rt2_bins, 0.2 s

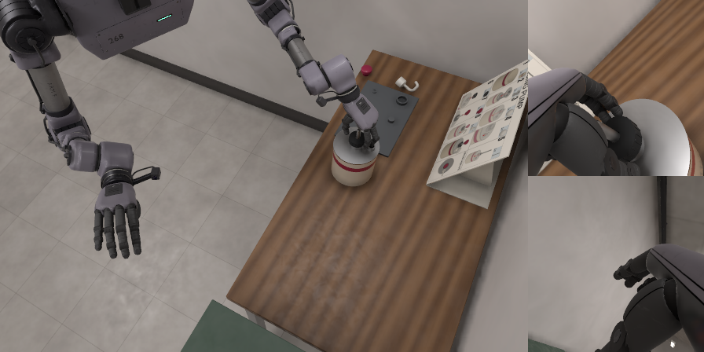R 524 -238 465, 83 -30 -46, 49 0 87, 96, tips 15 -12 123, 26 105 124, 5 106 125, -16 106 122, -40 102 103. L 398 433 177, 0 -1 -100, -96 -27 1, 57, tips 15 -11 125, 24 -82 126, 5 -82 125, -11 -40 66, -27 -37 59. Base. Camera 960 -143 1240, -48 22 -85, 51 86 -7

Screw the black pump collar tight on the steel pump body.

0 128 128 128 128 128 128 0 128 128 128 128 128 128 128 128 128 128 128 128 128 128 128 129 129 128 127 128 205 105 128 128 128 128 128 128 128 128 128 128 128 128 128 128 128 128 128 128
